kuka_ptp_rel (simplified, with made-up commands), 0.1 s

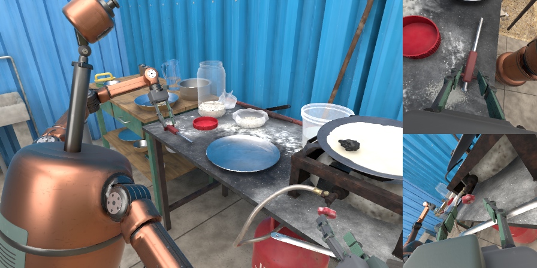R joints -11 61 98 70 126 -104 -17, 352 -786 878, 88 46 -12, 32 -77 -56, 77. L joints 117 59 -78 62 -47 91 -79, 742 89 850, -18 -51 -84, -94 35 -1, 45. Torso joints 66. Camera -231 -783 1403, 74 51 -44, 55 -84 -4

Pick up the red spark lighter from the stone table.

R: GRIP(76.6)
L: PTP_REL {A1 -0.10, A2 -0.19, A3 0.07, A4 -0.44, A5 0.18, A6 0.18, A7 -0.40}
L: GRIP(35.3)
